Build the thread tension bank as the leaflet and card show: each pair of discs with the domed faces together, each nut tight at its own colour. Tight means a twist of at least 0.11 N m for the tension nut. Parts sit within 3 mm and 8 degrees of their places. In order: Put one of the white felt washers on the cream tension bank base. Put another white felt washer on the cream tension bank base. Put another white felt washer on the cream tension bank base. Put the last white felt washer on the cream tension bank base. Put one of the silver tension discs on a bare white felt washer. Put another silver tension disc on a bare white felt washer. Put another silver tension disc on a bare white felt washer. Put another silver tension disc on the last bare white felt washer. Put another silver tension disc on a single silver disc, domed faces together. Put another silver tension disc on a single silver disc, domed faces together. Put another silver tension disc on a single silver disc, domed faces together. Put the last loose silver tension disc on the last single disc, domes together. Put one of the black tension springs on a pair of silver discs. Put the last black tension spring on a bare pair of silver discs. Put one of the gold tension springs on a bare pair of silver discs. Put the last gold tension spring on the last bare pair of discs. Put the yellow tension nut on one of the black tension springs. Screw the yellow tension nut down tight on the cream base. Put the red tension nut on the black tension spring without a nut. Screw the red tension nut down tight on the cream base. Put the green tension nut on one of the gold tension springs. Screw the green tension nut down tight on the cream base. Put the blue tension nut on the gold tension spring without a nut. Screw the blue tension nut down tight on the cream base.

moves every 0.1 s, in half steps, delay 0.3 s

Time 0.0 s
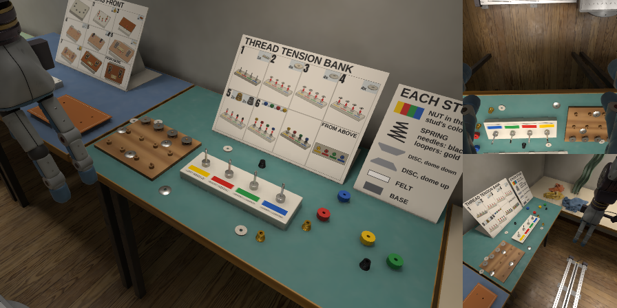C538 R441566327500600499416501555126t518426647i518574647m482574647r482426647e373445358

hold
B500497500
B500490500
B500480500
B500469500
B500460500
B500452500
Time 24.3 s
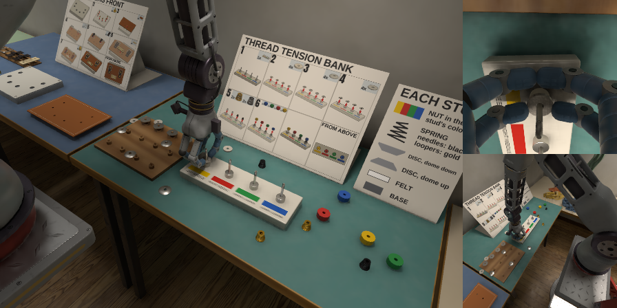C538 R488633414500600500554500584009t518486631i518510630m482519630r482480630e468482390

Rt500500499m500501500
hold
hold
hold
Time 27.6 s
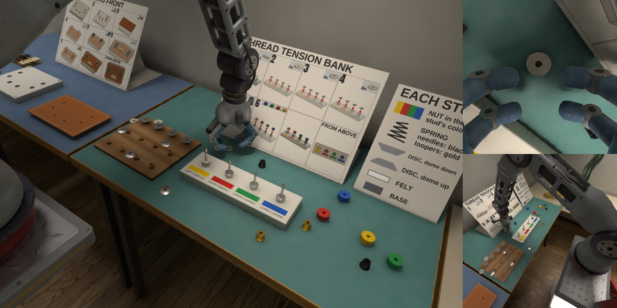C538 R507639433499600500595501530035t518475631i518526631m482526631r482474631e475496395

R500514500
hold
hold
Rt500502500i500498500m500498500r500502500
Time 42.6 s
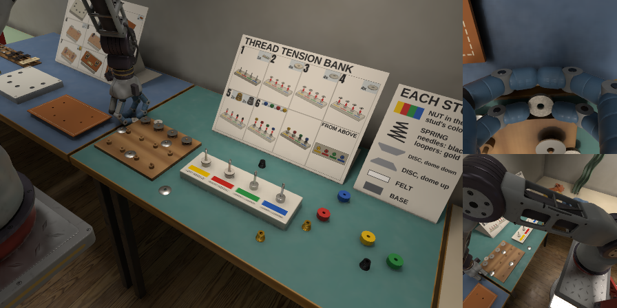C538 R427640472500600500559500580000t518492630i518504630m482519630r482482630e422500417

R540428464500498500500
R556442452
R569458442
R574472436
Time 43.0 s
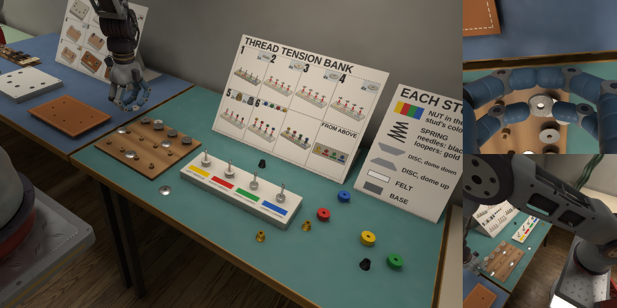C538 R434624466500600501559499581000t518492630i518504630m482519630r482482630e425488411

R576486434498498500500
R576494434
R576498434500498500500
R576500432
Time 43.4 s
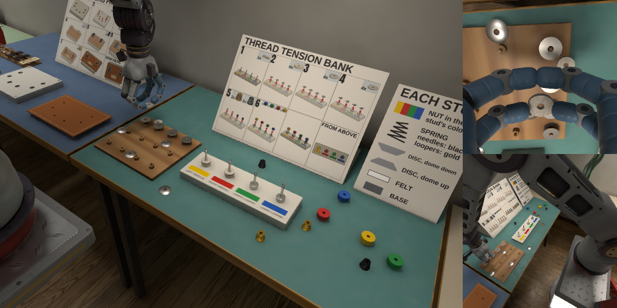C538 R448619455500600500558500581000t518492630i518504630m482519630r482482630e435479403

R578500433
R578500435498498500500
R576500434
R576500432
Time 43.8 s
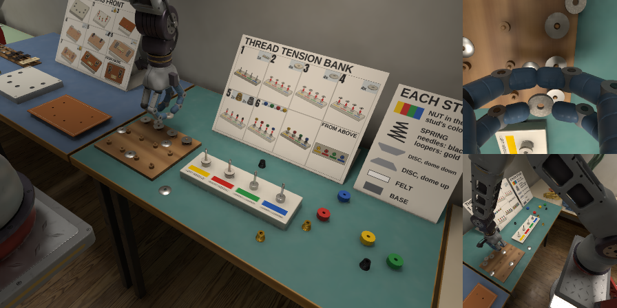C538 R466619439500600501557500582000t518492630i518504630m482519630r482482630e446475396

R576500432500498500500
R576500434
R576500434
R578500435
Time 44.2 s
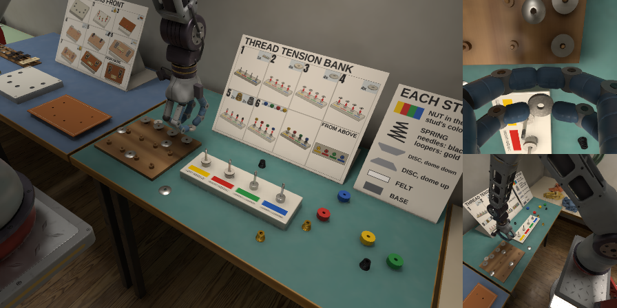C538 R480619426499600500556500583000t518492630i518504630m482519630r482482630e457473389

R578500433500498498500
R576500432
R574500434
R572500438498498500500
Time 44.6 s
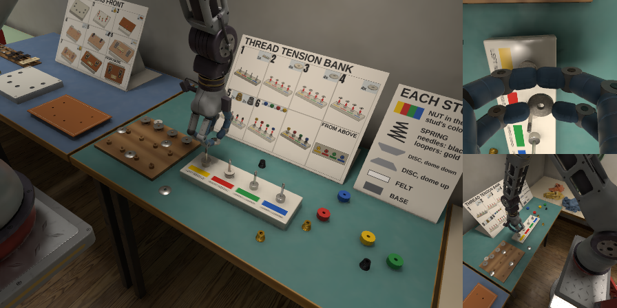C538 R499619411500600501555499583000t518492630i518504630m482519630r482482630e468472380

R563500447
R551500458
R538500468
R525500479500498500500
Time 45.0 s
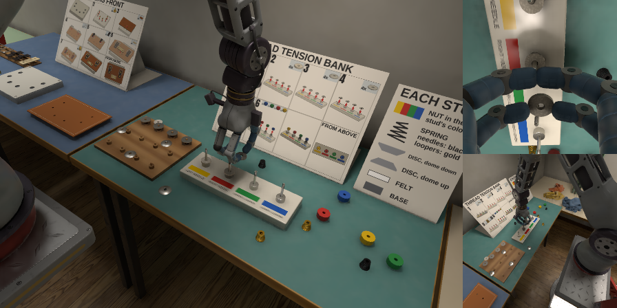C538 R512619399500600500555500584000t518492630i518504630m482519630r482482630e477473372

R511500489
hold
hold
hold
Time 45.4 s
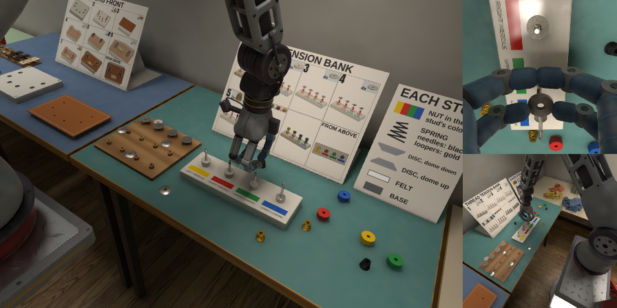C538 R518619394500600500554500584000t518492630i518504630m482519630r482482630e481474368

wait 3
R500508498
R500516498
R500518498
R500514500
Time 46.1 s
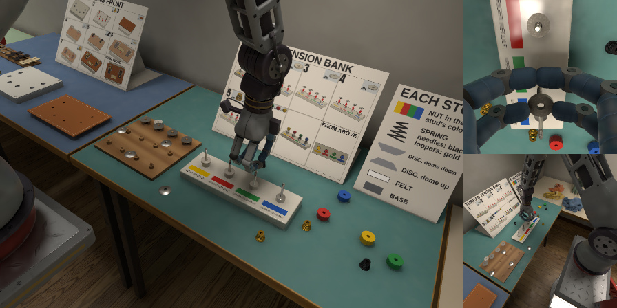C538 R518620394500600500554500584000t518492630i518504630m482519630r482482630e481474368

R500514500
R500514500
R500516500
R500518500
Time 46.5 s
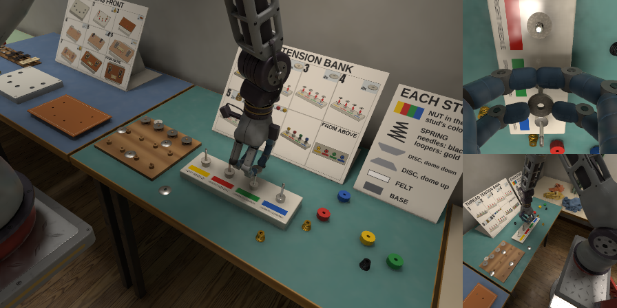C538 R518623394500600500554500584000t518492630i518504630m482519630r482482630e483476369

R500524500
R500528500
R500530500
R500528500
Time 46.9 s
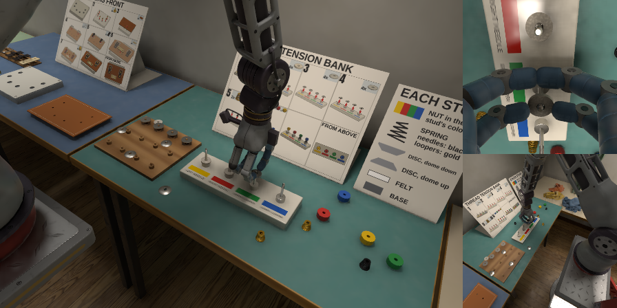C538 R518627394500600500554500584000t518492630i518504630m482519630r482482630e484479371

R500522500
R500514500r500505498
Rt500498499i500501499m500498499r500502499
Rt500490501i500513501m500503500r500497500
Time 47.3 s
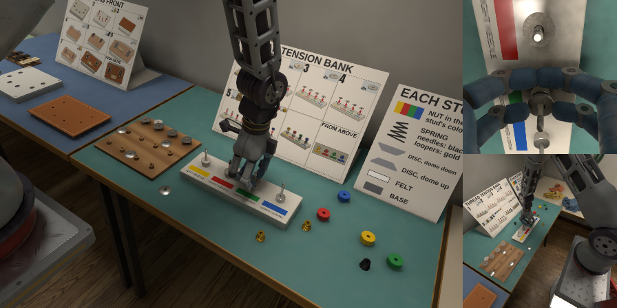C538 R518633394500600500554500584000t518492630i518504630m482519630r482482630e487484372

Rt500484501i500520500m500506500r500493500
Rt500485502i500519501m500507501r500492501
hold
Rt500497500r500498500
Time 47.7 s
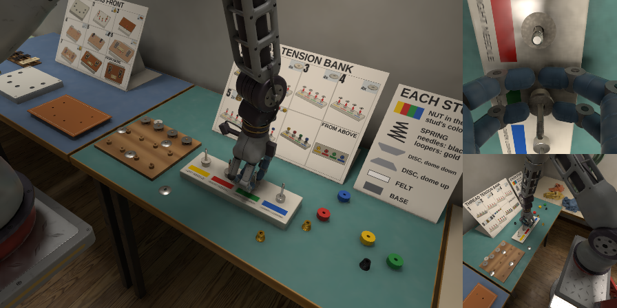C538 R518634394500600500554500584015t518483631i518514630m482521630r482480630e487484373

Rt500500499m500501500
hold
hold
hold
hold
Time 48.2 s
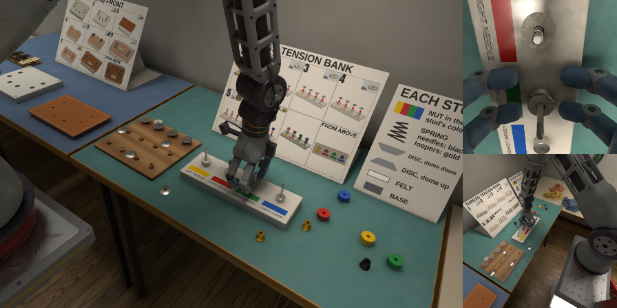C538 R518634394500600500554500584035t518475631i518525631m482526631r482475630e487484373

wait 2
R500486500
R500468500
R498448502
R493438509
R470442533502502502500
R447456558505502507500
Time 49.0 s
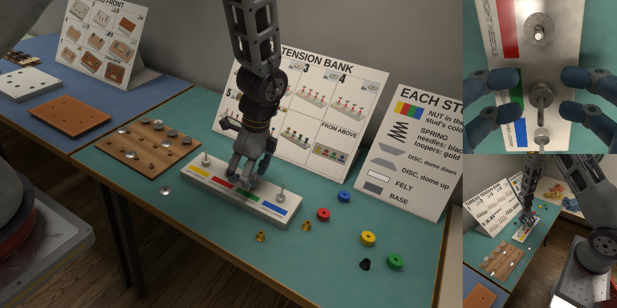C538 R518628394500600500554500584035t518475631i518525631m482526631r482475630e485479371

R431472571507502511500
R429482574509502511500
R429490576509502513500
R429494576511502513500
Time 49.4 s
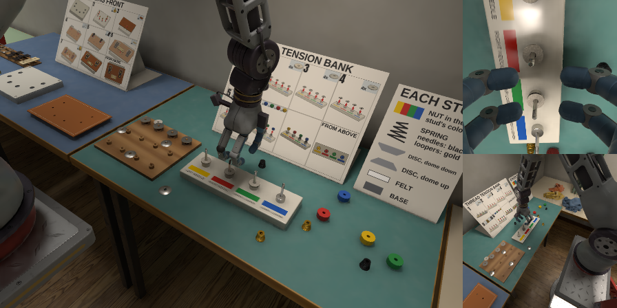C538 R506617406495600504555500583035t518475631i518525631m482526631r482475630e475472373

R429498576511502513500
R428498578511502513500
R430498578511502513500
R429498576509502513500
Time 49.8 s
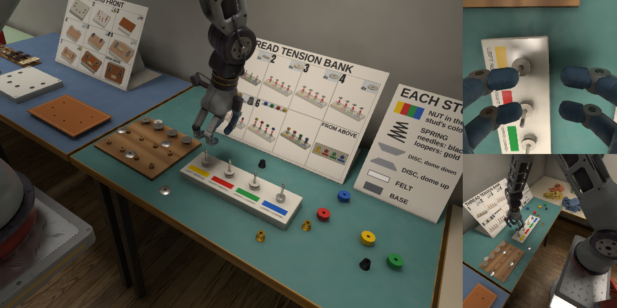C538 R492616421488599510556499583035t518475631i518525631m482526631r482475630e468472380

R429498576509502511500
R429498576511502511500
R429498576511502513500
R431500577509502513500
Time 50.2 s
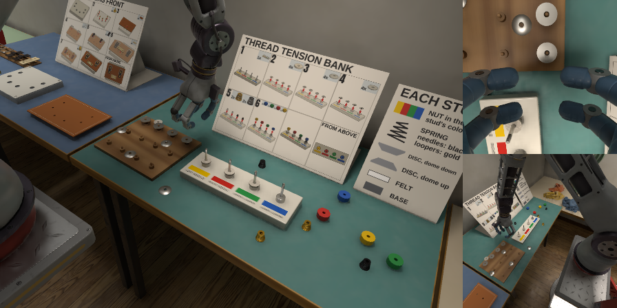C538 R477616437479597515557499582035t518475631i518525631m482526631r482475630e461474387

R431504577509504511500
R431512575509504511500
R433524571509502511500
R440538566509502511500
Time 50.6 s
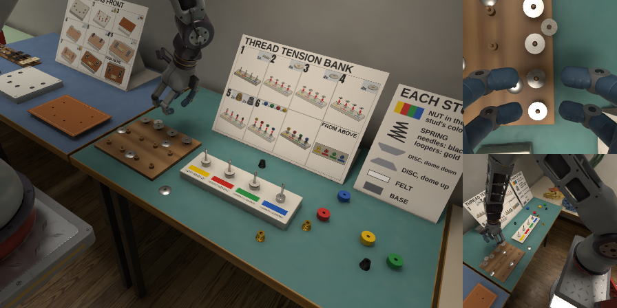C538 R461616453472593522559499581035t518475631i518525631m482526631r482475630e454478395

R456546547509502511500
R474550531507502511500
R490542515507502509500
R495530505505502507500
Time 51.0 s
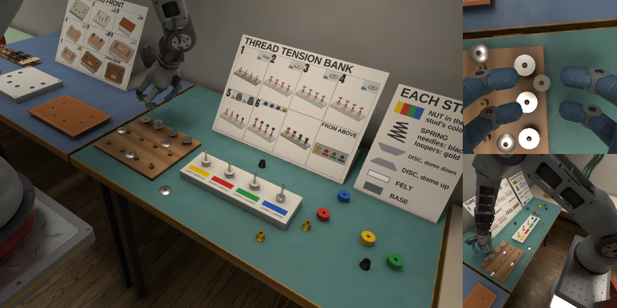C538 R448624467464589528560500580035t518475631i518525631m482526631r482475630e450486404

R500514500504502504500
hold
hold
hold
